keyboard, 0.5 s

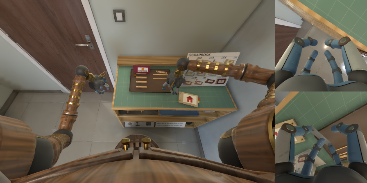R 286 773 478, 1 100 0, -22 0 98, 88, tips 0 -53 179, 55 0 179, 0 55 179, 5 0 167. L -296 814 502, 25 96 14, 94 -20 -27, 40, tips 0 30 179, 30 0 179, 0 -29 179, -30 0 179. Base. Camera 849, 0 87 50, 100 0 0

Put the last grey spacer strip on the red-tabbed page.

R> d91 f17 s48 e24 x15
